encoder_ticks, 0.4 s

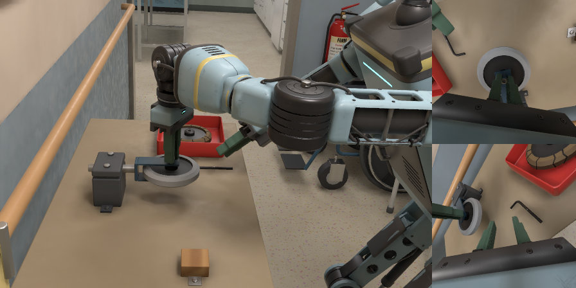R joints 73 17 -66 127 4 -109 -72, 478 -41 77, 75 1 -66, -41 -78 -48, 36. L joints 117 10 -88 64 89 -92 28, 603 52 107, 1 0 -100, 44 90 1, 12. Torso joints 406. Base. Camera 588 984 580, -8 -90 -43, -100 6 6
2874,2237,1295,3488,2097,803,1225,36,3383,2163,1050,2774,3061,998,2364,12,406,0,0,2048

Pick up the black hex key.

2939,2249,1350,3440,2314,762,1105,36,3385,2163,1046,2775,3064,1000,1820,0,405,0,0,2048
